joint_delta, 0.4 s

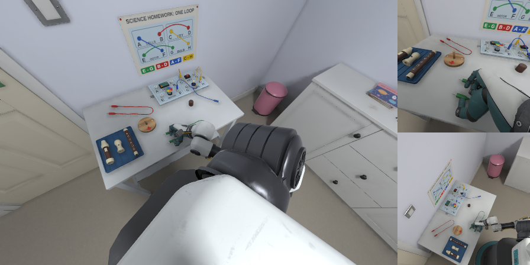R joints -30 25 132 14 -47 54, 341 -244 21, 22 48 -85, 91 -41 0, 16, tips 17 25 106, 17 69 108, 6 43 74, -10 40 66, -21 40 59. Torso joints 278. Base. Head -52 57. Camera 74 -59 640, 26 -43 -86, -78 -62 7

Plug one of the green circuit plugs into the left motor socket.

R505470465501524468491t501505500i501492500m500500500r500500500l501500499 B500500500 E501500
